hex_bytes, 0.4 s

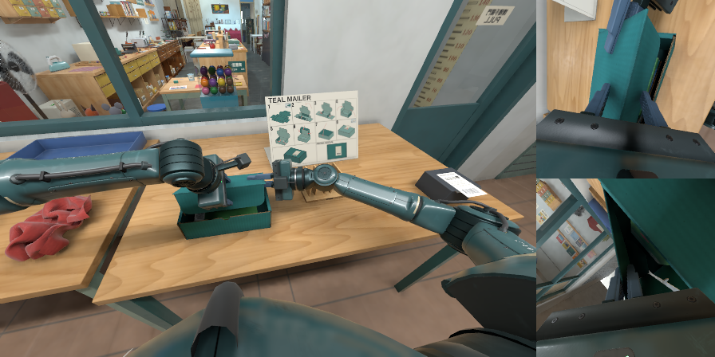R -48 359 399, -96 21 18, 10 88 -47, 8. L -112 345 340, 12 84 53, 15 51 -85, 53. Base. Head -11 41. Camera 492, 0 66 75, 100 0 0

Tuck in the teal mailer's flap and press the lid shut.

80588A7FE87F813704CF87EB8758648FB7D4823853800800800800800
